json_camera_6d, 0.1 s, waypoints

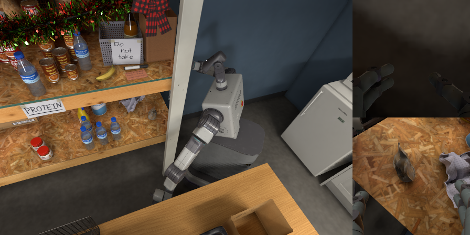R -114 -187 1580, -50 79 36, -85 -53 0, 126, tips 0 -75 146, 12 74 147, -12 74 147. L -156 712 1682, -11 63 77, 66 -53 53, 53, tips 0 36 146, 12 -34 147, -12 -35 147. Camera 1937, 10 -64 -76
{"right": {"position": [-0.114, -0.187, 1.580], "rotation": [-0.189, 0.304, -0.934, -0.845, -0.534, -0.003], "gripper": 0.126, "thumb": [0.000, -0.075, 0.146], "index": [0.012, 0.074, 0.147], "middle": [-0.012, 0.074, 0.147]}, "left": {"position": [-0.156, 0.712, 1.682], "rotation": [-0.738, -0.573, 0.356, 0.665, -0.529, 0.528], "gripper": 0.053, "thumb": [0.000, 0.036, 0.146], "index": [0.012, -0.034, 0.147], "middle": [-0.012, -0.035, 0.147]}}

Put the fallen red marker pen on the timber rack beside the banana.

{"right": {"position": [-0.114, -0.188, 1.579], "rotation": [-0.190, 0.308, -0.932, -0.844, -0.536, -0.005], "gripper": 0.126, "thumb": [0.000, -0.075, 0.146], "index": [0.012, 0.074, 0.147], "middle": [-0.012, 0.074, 0.147]}, "left": {"position": [-0.082, 0.722, 1.704], "rotation": [-0.745, -0.534, 0.400, 0.664, -0.535, 0.523], "gripper": 0.053, "thumb": [0.000, 0.035, 0.146], "index": [0.012, -0.034, 0.147], "middle": [-0.012, -0.034, 0.147]}}
